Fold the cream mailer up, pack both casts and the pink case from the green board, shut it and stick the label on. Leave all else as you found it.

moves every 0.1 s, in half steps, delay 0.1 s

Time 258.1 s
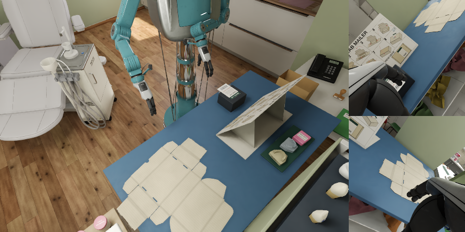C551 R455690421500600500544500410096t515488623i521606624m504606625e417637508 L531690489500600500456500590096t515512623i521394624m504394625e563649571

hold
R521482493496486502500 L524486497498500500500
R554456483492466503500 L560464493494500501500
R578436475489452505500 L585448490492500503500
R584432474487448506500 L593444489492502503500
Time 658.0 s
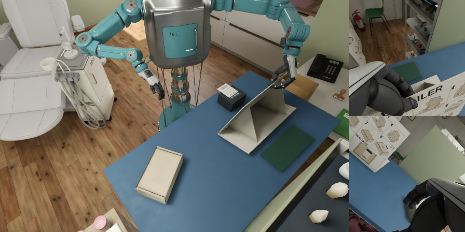C551 R466682432513597482559478422058t515510624i521583626m505583625e376638486 L599658413436577494444459572000t517460624i522448624m509448624e618617506

L523514473511500509500
L523514473511500509500t504473486i498514493
L523516473511498509500
L521516473511498509500
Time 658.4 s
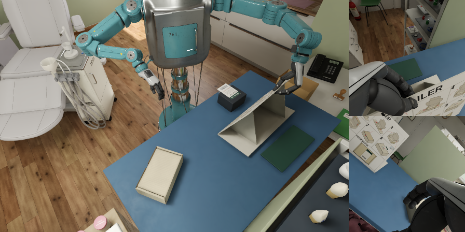C551 R466682432513597482559478422058t515510624i521583626m505583625e376638486 L603661407431572500447449568000t517460624i523449624m509448624e609618495

L512510484
L504504496502500502500
hold
Lt504472486m496512493
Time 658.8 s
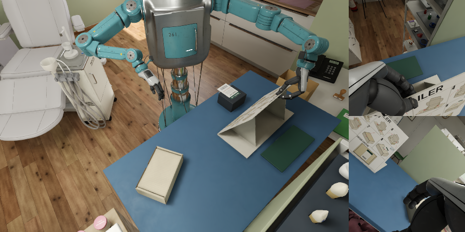C551 R466682432513597482559478422058t515510624i521583626m505583625e376638486 L605663405428570503449445566000t518461624i525449624m509448624e602618488

Lt503477490i495511495m496511494
Lt501491497i498504498m499504498
Lt500501500i501500500m502500500
Li502499500m504499500
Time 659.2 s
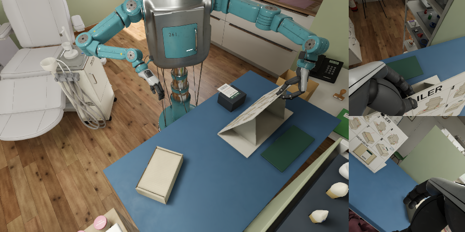C551 R466682432513597482559478422058t515510624i521583626m505583625e376638486 L605663405429570503449445566000t516461624i523448624m506448624e602618489

Lt501501500i501498500m502498500
Lt501502500i501498500m502498500
Lt500505500i501494500m500494500
Lt499511500i500487500m499488500
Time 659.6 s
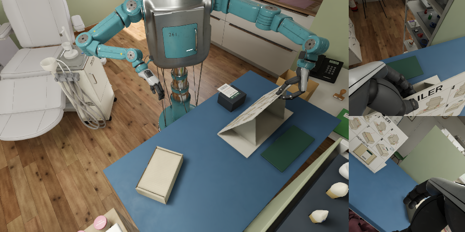C551 R466682432513597482559478422058t515510624i521583626m505583625e376638486 L605663405429570503449445566004t517464624i525445625m510445625e602618489

Lt498515500i497480500m497483500
Lt498515500i496477499m495479499
Li497488500m497488500
Li498497500m498496500
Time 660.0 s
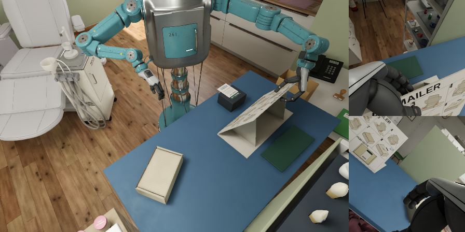C551 R466682432513597482559478422058t515510624i521583626m505583625e376638486 L605663405428570503449445566040t515479624i522423624m506425624e602618489

Li499503501m499501501
hold
hold
L512480501491494491500
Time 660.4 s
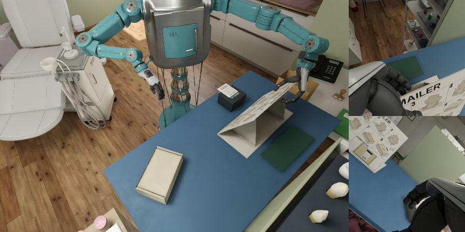C551 R466682432513597482559478422058t515510624i521583626m505583625e376638486 L605663405429570503449445566044t515482624i521424625m504424625e602618489

L522460501482488482500
L529446507478488481500e561472559
L525442505482490484500
L521430504489492491500
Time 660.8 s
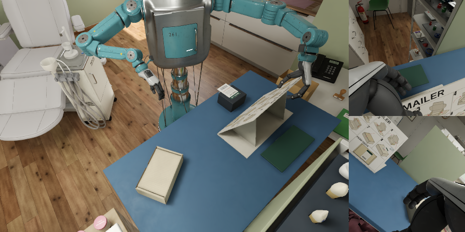C551 R466682432513597482559478422058t515510624i521583626m505583625e376639486 L610655405437577489438459568044t515482624i521424625m504424625e613613500

L518424502
L512448503
hold
hold
